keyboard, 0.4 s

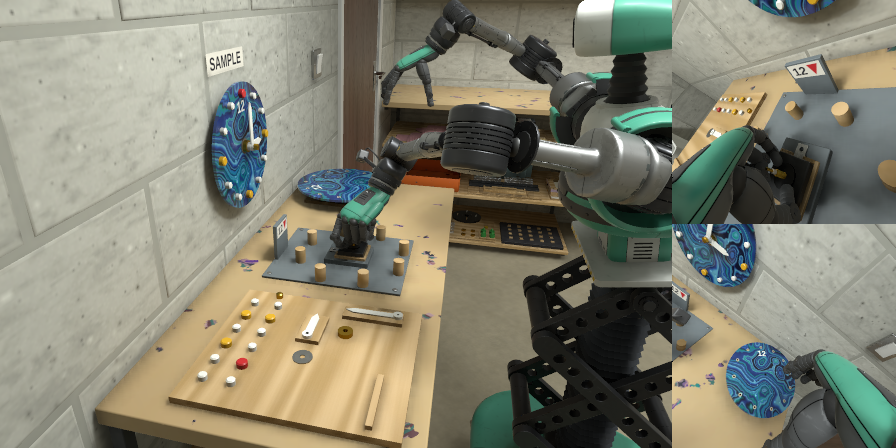R 181 241 1261, 0 100 0, -97 0 25, 96, tips 15 -9 124, 21 102 125, 4 103 125, -12 103 122, -28 101 104. L 40 497 956, 0 100 0, 81 0 59, 13, tips 17 -29 106, 17 -69 107, 6 -45 63, -10 -43 56, -22 -41 51. Base. Camera 528, 0 42 91, 100 0 0

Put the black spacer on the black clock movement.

R> a34 f44 w55 e1 x13 thumb 0 4 0 index 0 -3 0 middle 0 -1 0 ring 0 -4 0 little 1 1 0 L> r23 z10 thumb -1 10 1 index -1 -8 0 middle 0 1 4 ring 0 1 2 little -1 0 1
